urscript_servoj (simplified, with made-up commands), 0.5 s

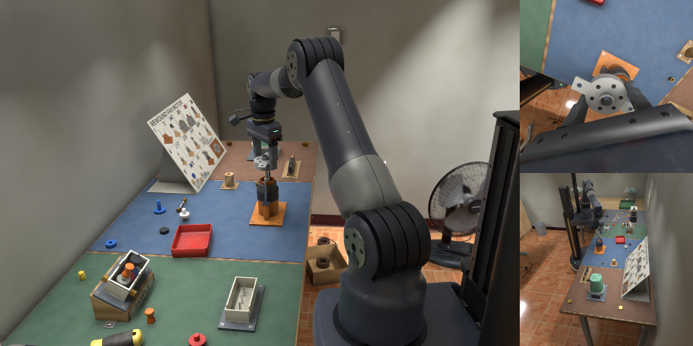R joints 72 52 51 0 77 -104, 240 -562 196, 0 0 -100, 53 -85 0, 68. Torso joints 523. Base. Camera 264 595 668, 0 -92 -40, -100 3 -5
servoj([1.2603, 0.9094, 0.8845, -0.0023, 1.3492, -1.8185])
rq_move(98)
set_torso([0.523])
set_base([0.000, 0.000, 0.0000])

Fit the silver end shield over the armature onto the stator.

servoj([1.2828, 1.0292, 0.7302, 0.0022, 1.3781, -1.8805])
rq_move(121)
